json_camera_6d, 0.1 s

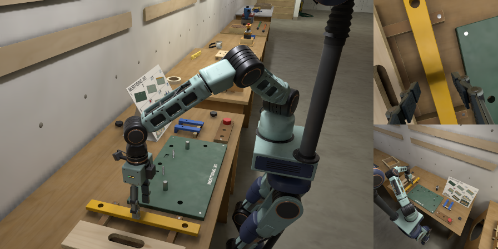R -149 264 974, -2 88 47, 28 -45 85, 64. Base. Camera 1615, 2 -88 -47
{"arm": {"position": [-0.149, 0.264, 0.974], "rotation": [-0.960, -0.144, 0.238, 0.278, -0.447, 0.850], "gripper": 0.064}, "base": [0.000, 0.000, 0.000]}

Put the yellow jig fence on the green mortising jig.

{"arm": {"position": [-0.150, 0.268, 0.978], "rotation": [-0.960, -0.150, 0.235, 0.278, -0.442, 0.853], "gripper": 0.064}, "base": [0.000, 0.000, 0.000]}
